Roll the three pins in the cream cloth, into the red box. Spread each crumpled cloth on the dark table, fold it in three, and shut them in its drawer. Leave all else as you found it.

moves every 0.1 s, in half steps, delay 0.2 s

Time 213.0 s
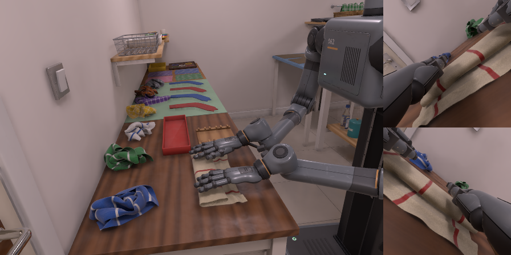C524 R512636461457590497410457493027t558603574i533639601m506653601r478644597e620603525 L515637416457590497590543507028t558397574i533358596m506347602r478356597e634598370

R464514498i500503496m500500499 L464514498
R472518499 L470518499
R484514497m500500501 L482514497
R494506500
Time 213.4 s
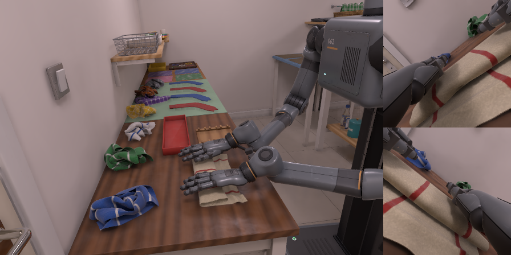C524 R502637460457590497410457493027t558603574i533639601m506653601r478644597e612602523 L506638415457590498590543507028t558397574i533358596m506347602r478356597e625598372

hold
hold
Rm500500499
R500502500 L500502500
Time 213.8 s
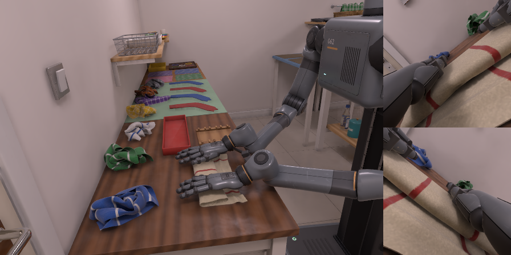C524 R499640460457590497410457493027t558603574i533639601m506653602r478644597e610601522 L503640415457590498590543507028t558397574i533358596m506347602r478356597e623598373

R500504500m500500499 L500504500
R500504500 L500504500
R500504500 L500504500
R500504500 L500504500
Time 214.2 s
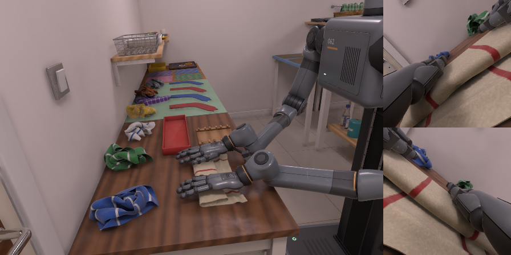C524 R499640460457590497410457493027t558603574i533639601m506653601r478644597e611601522 L503641415457590498590543507028t558397574i533358596m506347602r478356597e623598373

R500504500 L500504500
R502504500 L500504500
R502506500 L500506500
R500500500 L500500500
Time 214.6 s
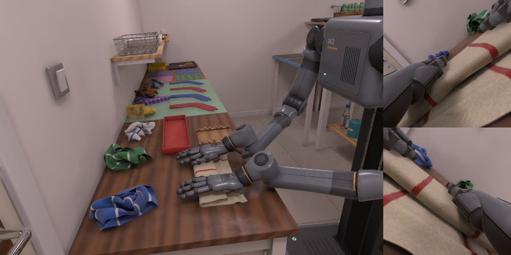C524 R499641460457590497410456493027t558603574i533639601m506653601r478644597e611601521 L503642415457590498590543507028t558397574i533358596m506347602r478356597e623599373

hold
R498500500
hold
hold
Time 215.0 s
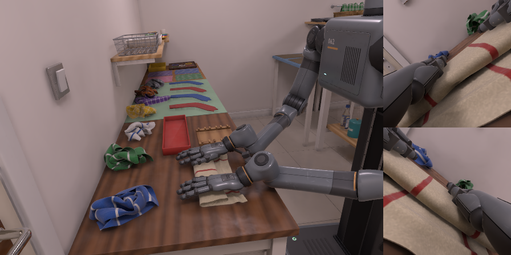C524 R499641460457590496410457493027t558603574i533640601m506653601r478644597e611601521 L503642415457590498590543507028t558397574i533358596m506347602r478356597e623599374

L500500500
Rt499500500
hold
R500502500
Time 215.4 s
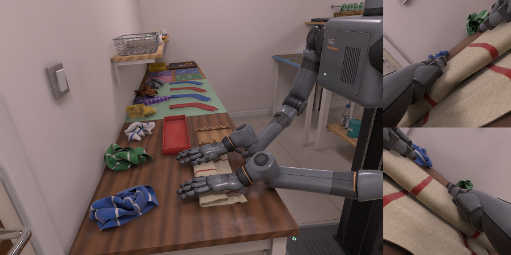C524 R499641460457590497410457493027t558603574i533640601m506653601r478644597e611601521 L503642415457590498590543507028t558397574i533358596m506347602r478356597e623599374

hold
R500504500t501500501 L500502500
hold
hold
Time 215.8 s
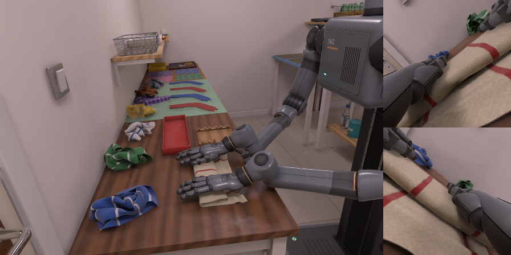C524 R499641460457590496410457493026t557604574i533640601m506653601r478644597e611601521 L503642415457590498590543507028t558397574i533358596m506347602r478356597e623599374

hold
hold
R504504500 L504502500
R512504503 L512502501
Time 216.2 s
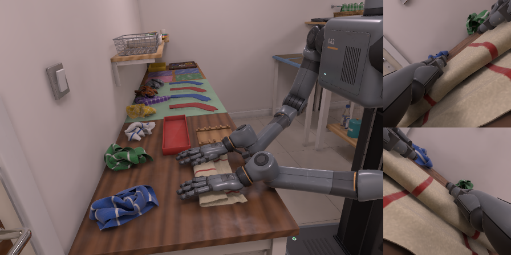C524 R499641460457590496410456493027t559602574i533640601m506653601r478644597e611601521 L503642415457590498590543507028t558397574i533358596m506347602r478356597e623599374

R520504503 L518502501
R522504503 L520502501t499500500
R520504503 L520502501
R520504503t498501499 L520502501t498499500
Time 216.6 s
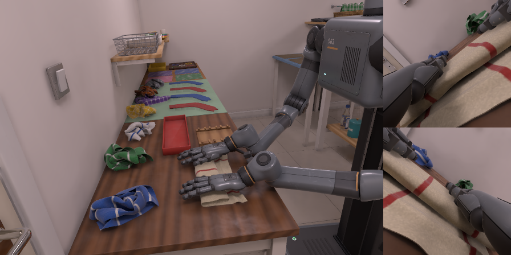C524 R501641460457590496410456494027t559602574i533640601m506653601r478644597e613602522 L504642415457590498590543507028t558397574i533358596m506347602r478356597e625599373

R520504503 L520502501t498499500
R520504501t499500499 L520502503t497499500
R520502501t498500500 L520502501
R520502503 L518502501
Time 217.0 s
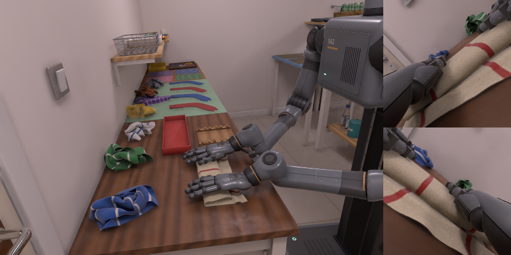C524 R506641460456590496410456494027t560603574i533640601m506653601r478644597e616602523 L509642415457590498590543507028t557397574i533358596m506347602r478356597e630599373

R520502503 L518502501t499500500
R520502501t498500500i500503496 L520502501t499500500
R520504501i500503495 L520502501t499499500
R522504501i500501498 L520502501t498499500
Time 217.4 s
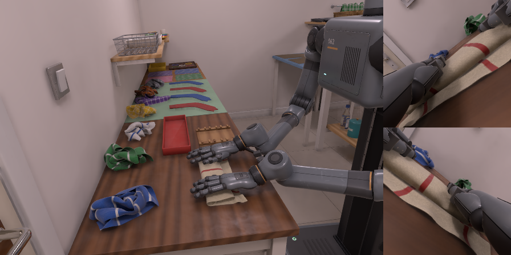C524 R510641461456590496410456493027t557603573i533640600m506653601r478644597e620603524 L514642416456590498590544507027t554396574i533358596m506347602r478356597e633599372

R522504501i500501497 L520502501t499500500
R520504501t500501501i500501497 L520502501
R520504503t501501501i500502496 L520502501t498500500
R522504503i500502495 L520502501t500500499
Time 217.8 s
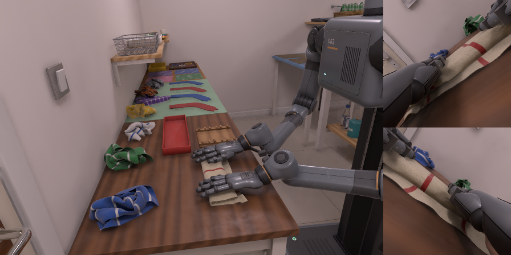C524 R515641461456590496410456494027t555603573i533641599m506653601r478644597e624603525 L518642416456590498590544507026t553395574i533358596m506347602r478356597e637599372

R522506501t502500500i500502495 L520502503t499500500
R520504501 L518502503
R520502503t499500500i500500501 L518502501
R518502501t499500500i500498504 L520502501
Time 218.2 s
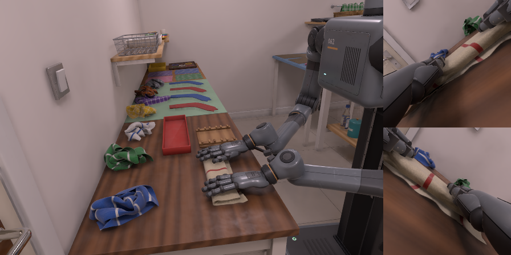C524 R519641461456590496410456494028t557604574i533643595m506653601r478644597e628603526 L523642416456590497590544507026t552395573i533358596m506347602r478356597e641598372

R518502501t501499500 L520502501
R520502501i500500501 L520502501
R522504501t501500500 L520502501
R520504501t503500500i500499501 L520502501i500500501
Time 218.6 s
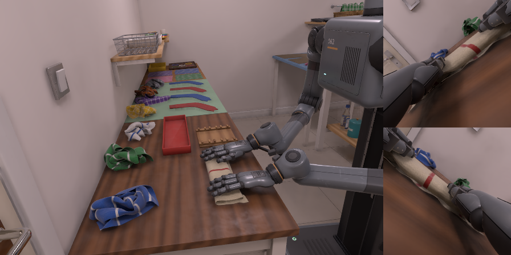C524 R524641462456590496410456493028t556604574i533643596m506653601r478644597e631603527 L527642416456590498590544507026t551395574i533358596m506347602r478356597e645598372

R520504501 L520502501
R520504501i500498502 L520502501
R520504501t503499500i500498502 L520502501i500502503
R520504503t501499500i500497503 L518502501
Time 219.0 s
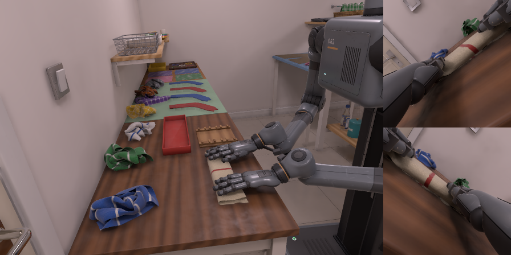C524 R528641462456590496410456494029t558603574i534644595m506653601r478645597e635602528 L532642417456590497590544507027t551395574i534356595m506347602r478356597e649597372

R520504503m500500501 L518502501t502500500
R522504501m500499502 L520502501t504500500i500501501
R520504501t494502500 L520504501
R520504501t495502500i500497503m500497503 L520502501t502501500
